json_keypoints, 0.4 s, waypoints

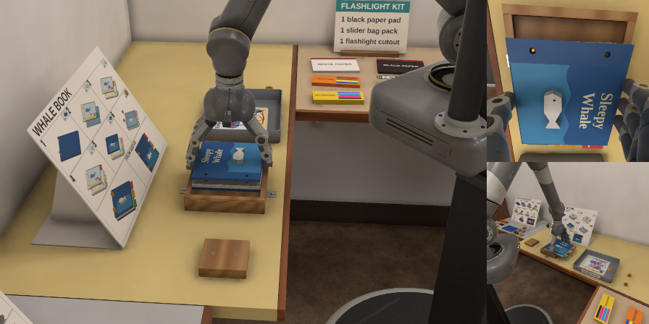R 386 347 69, 2 1 -100, 66 75 2, 146, tips 0 -86 177, 30 83 179, 0 83 179, -30 84 179. Base. Camera -636 1039 804, 69 -50 -52, -59 -81 -1
{"arm": {"points": [383.9, 345.1, 188.7, 331.1, 284.3, 67.1, 440.3, 409.3, 70.4], "thumb": [0.0, -85.9, 176.5], "index": [30.3, 83.5, 178.9], "middle": [0.0, 83.4, 179.0], "ring": [-30.3, 83.8, 178.6]}, "base": [0.0, 0.0, 0.000]}

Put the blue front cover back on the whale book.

{"arm": {"points": [383.4, 345.3, 184.1, 335.5, 290.1, 62.6, 434.9, 403.9, 65.7], "thumb": [0.0, -78.7, 178.6], "index": [30.3, 79.3, 179.6], "middle": [0.0, 79.3, 179.6], "ring": [-30.3, 81.0, 179.6]}}
